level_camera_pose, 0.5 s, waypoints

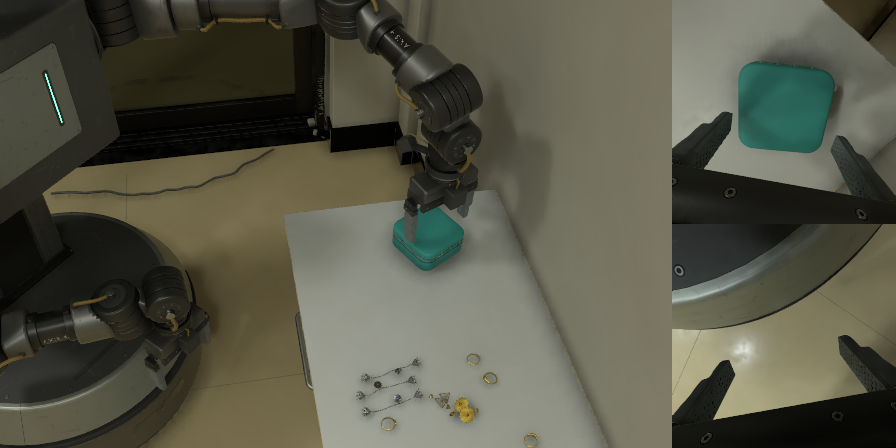R -275 1239 759, 0 100 0, 58 0 82, 110. L 188 991 891, 0 100 0, 85 0 53, 105. Camera 1489, 1 75 67, 100 -1 0
R431810440500600500558500582110 L547748473500600500585500553105

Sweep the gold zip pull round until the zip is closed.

L548744477500600500595500468079
